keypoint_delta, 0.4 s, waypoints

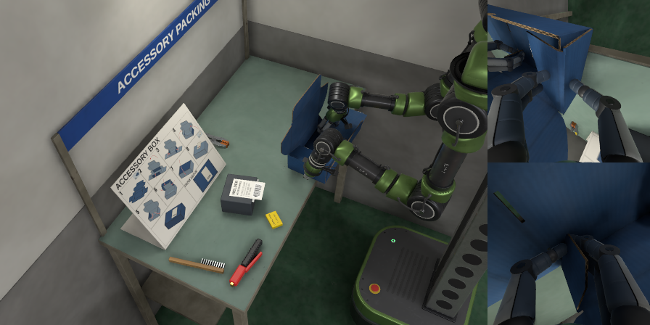R 247 1421 1346, -38 92 -5, -73 -33 -60, 0, tips 0 -9 140, 12 7 145, -12 2 145. L 173 1367 1132, -1 80 59, -48 51 -71, 34, tips 0 10 146, 12 -36 146, -12 -47 146. Base. Camera 2259, -4 76 65, 100 5 0

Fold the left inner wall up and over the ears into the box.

R500512499502500500502500500t500512495i500482493m500488494 L517499527486507469473534458t500494498i500505500m500500500 B500500500
